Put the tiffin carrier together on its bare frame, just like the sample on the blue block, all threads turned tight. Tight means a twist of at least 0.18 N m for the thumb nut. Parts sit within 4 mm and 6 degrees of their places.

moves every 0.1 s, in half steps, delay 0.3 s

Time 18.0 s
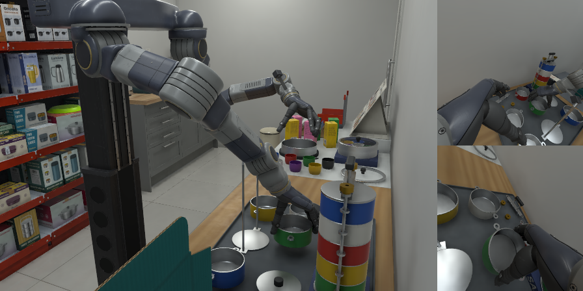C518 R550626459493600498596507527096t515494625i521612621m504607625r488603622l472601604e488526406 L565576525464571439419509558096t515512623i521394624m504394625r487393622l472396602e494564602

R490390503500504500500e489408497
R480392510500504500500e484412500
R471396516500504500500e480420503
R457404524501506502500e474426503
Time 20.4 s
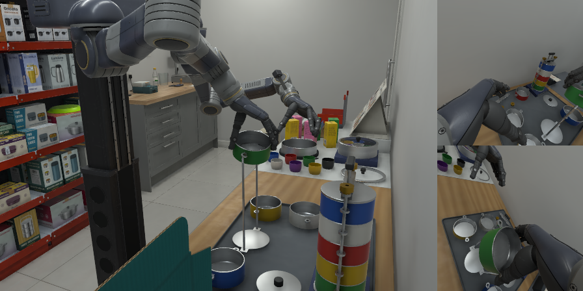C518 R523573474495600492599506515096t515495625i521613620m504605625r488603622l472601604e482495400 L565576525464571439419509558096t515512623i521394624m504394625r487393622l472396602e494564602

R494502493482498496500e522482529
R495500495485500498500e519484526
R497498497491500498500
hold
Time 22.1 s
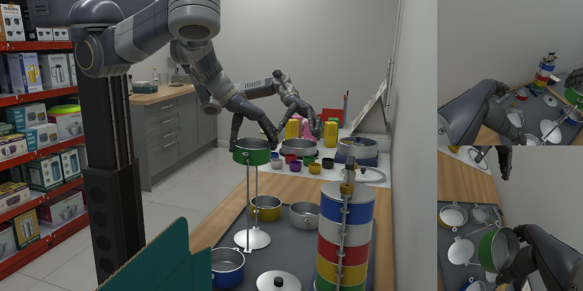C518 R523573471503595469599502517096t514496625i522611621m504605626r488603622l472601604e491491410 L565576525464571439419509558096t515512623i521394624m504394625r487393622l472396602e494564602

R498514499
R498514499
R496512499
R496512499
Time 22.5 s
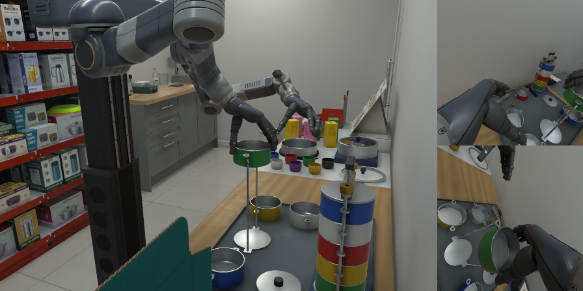C518 R523575471506594467598500518096t514496625i522611621m504605626r488603622l472601604e493492412 L565576525464571439419509558096t515512623i521394624m504394625r487393622l472396602e494564602

R496510499498500501500t503527503i498482505
hold
Rt505527503
hold
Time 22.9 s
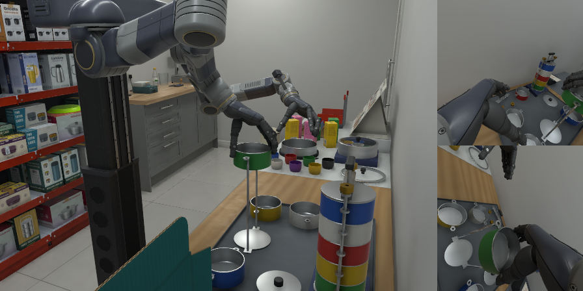C518 R523577472506594467598500518096t513496625i521611621m504605626r488603622l472601604e494494412 L565576525464571439419509558096t515512623i521394624m504394625r487393622l472396602e494564602

hold
hold
R497496497
R497482497e493480498
R497472497e491474496
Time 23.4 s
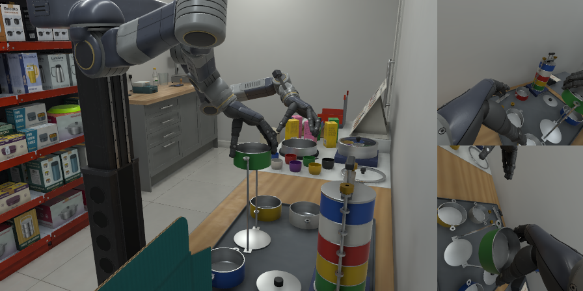C518 R523577472506594466598500518096t513495625i520611621m503605626r488603622l472601604e494494413 L565576525464571439419509558096t515512623i521394624m504394625r487393622l472396602e494564602

R496470499e490478492
R494480500e493488496
Re498496499
Rt500528502m500492500
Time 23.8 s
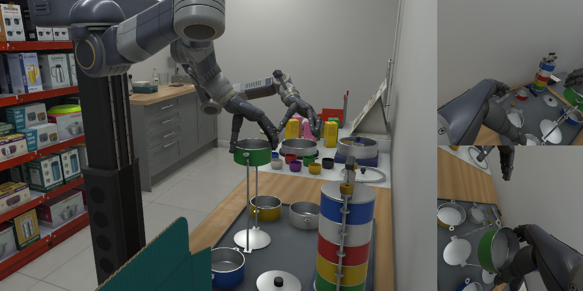C518 R523573471505594466598501518096t517495625i521611621m504604626r488603622l472601604e493491412 L565576525464571439419509558096t515512623i521394624m504394625r487393622l472396602e494564602

hold
hold
hold
Rt499527502i500482505m501492501
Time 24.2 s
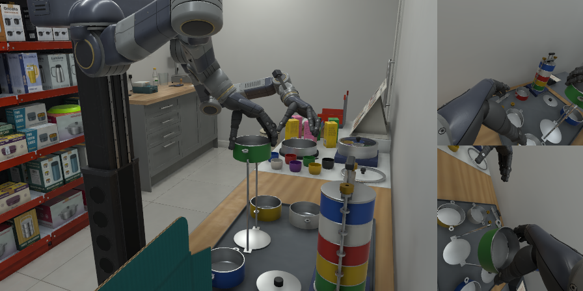C518 R523571471506594466598501518096t517496625i521611621m503604626r488603622l472601604e492489412 L565576525464571439419509558096t515512623i521394624m504394625r487393622l472396602e494564602

hold
hold
R498502501502496499500
R500506500502492499500
R499508498500490500500
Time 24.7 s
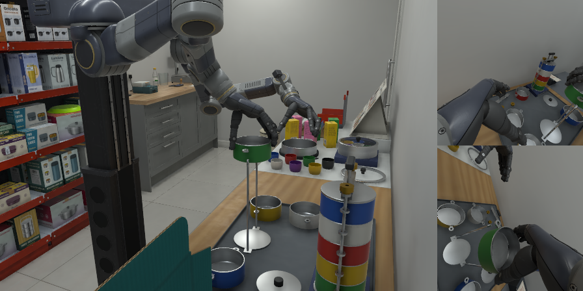C518 R523571471505594466598501518096t516496625i521611621m504605626r488603622l472601604e492489412 L565576525464571439419509558096t515512623i521394624m504394625r487393622l472396602e494564602

R499508498501490502500
R499510498
R498512501502498499500
R496512501t499527502
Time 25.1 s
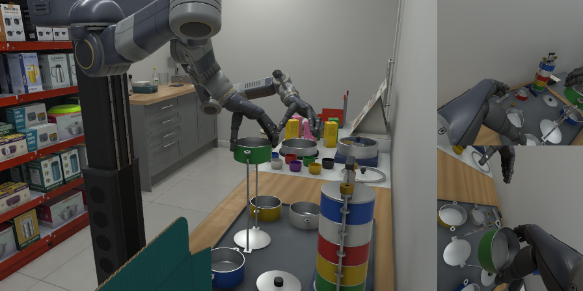C518 R523572471507594467597501523096t515496625i521611621m504605626r488603622l472601604e491490411 L565576525464571439419509558096t515512623i521394624m504394625r487393622l472396602e494564602

R496512499
R498514499
R498512499e504504505
R498506499
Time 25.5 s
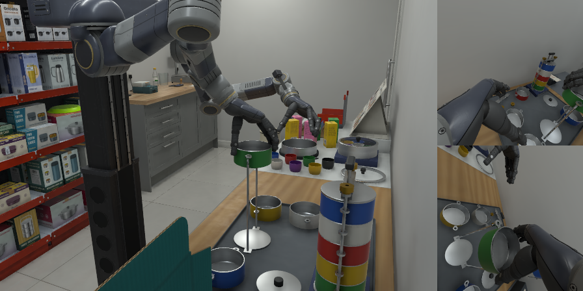C518 R524575471507594468597501525096t515496625i521611621m504605626r488603622l472601604e491492410 L565576525464571439419509558096t515512623i521394624m504394625r487393622l472396602e494564602

hold
hold
hold
Rt502526502
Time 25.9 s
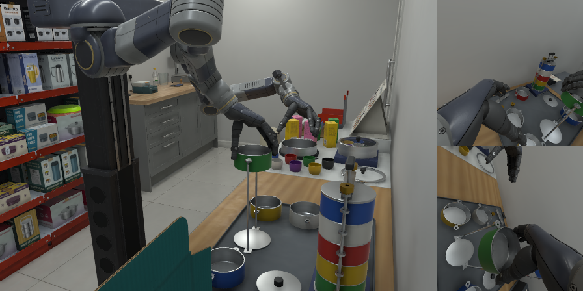C518 R524578471507594468597501525096t514496625i522611621m504605626r488603622l472601604e492493410 L565576525464571439419509558096t515512623i521394624m504394625r487393622l472396602e494564602

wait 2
R496528501
R496556501
R496572499e519552509
R498578499e518554512
R498580501e513562511
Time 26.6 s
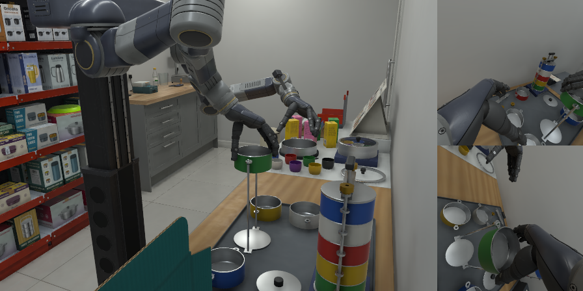C518 R524580471507594468597501525096t515496625i521611621m504605626r488603622l472601604e493495411 L565576525464571439419509558096t515512623i521394624m504394625r487393622l472396602e494564602

R496578501e509562510 Le504508501
R496578499e506556509
R496578499502500501500e500558508
R496580499e485580500
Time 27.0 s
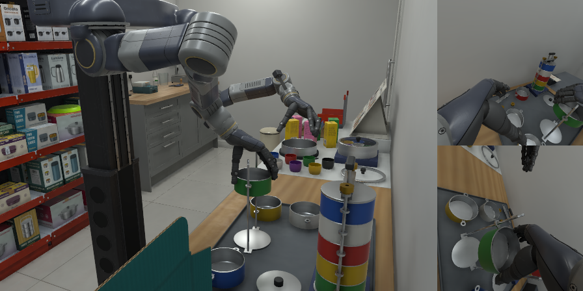C518 R524598471507594468597501525096t515496625i521611621m504605626r488603622l472601604e497508413 L565576525464571439419509558096t515512623i521394624m504394625r487393622l472396602e494564602

R498578499e478582496
R496574499e472580497
R496568499e473570499
R496552499e485544504
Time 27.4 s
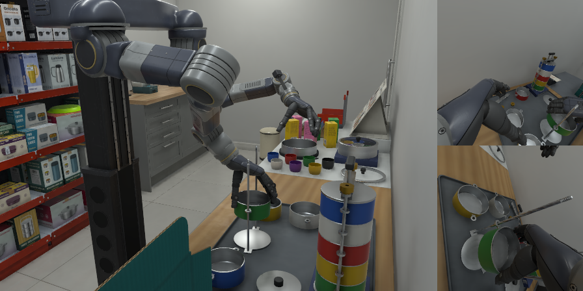C518 R523616472506595469597502525096t515496625i521611621m504605626r488603622l472601604e496523415 L565576525464570439419509558096t515512623i521394624m504394625r487393622l472396602e494565602

R498532499
R498520501
R498514501e487520499
R498506499500502500500
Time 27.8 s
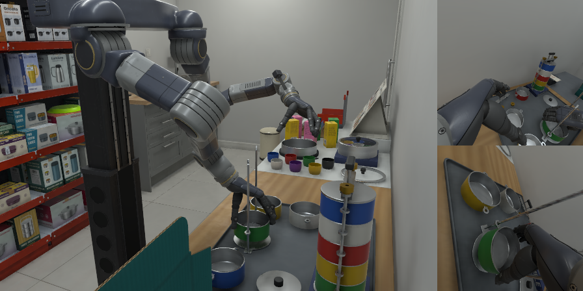C518 R523631471506595469597502525096t515496625i521611621m504605626r488603622l472601604e491538415 L565576525464571439419509558096t515512623i521394624m504394625r487393622l472396602e494565602

Rt501520502i499487504m501493501
Rt500507501i500496501m500498500l500501500
Rt500499500i500501500m500501500r500501500
R498500499t500498500i500502499m500502499r500503500l500502499
